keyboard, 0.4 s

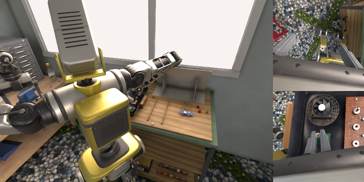R -138 705 874, -62 79 7, 10 0 99, 10. L -540 398 556, 0 100 0, 80 0 61, 110. Base. Camera 768, -3 56 83, 100 5 0

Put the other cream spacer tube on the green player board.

R> f10 x10
